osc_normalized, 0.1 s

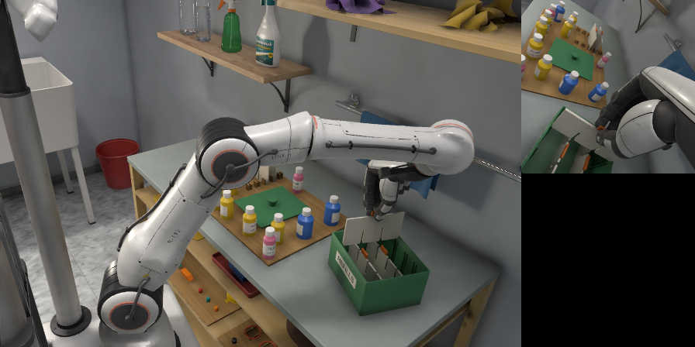R 646 -46 199, 3 7 -100, 24 97 7, 0, tips 21 57 176, 33 77 178, 8 77 178, -15 61 79, -31 59 73. Base. Camera -40 -658 787, 44 75 -50, 88 -48 4

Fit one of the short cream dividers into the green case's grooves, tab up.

[-0.002, -0.002, -0.044, 0.000, 0.000, 0.000, 1.00, 0.000, 0.000, 0.000, 0.000, 0.000, 0.000, 0.000, 0.000, 0.000, 0.000, 0.000, 0.000, 0.000, 0.000, 0.000, 0.000, 0.000, 0.000]
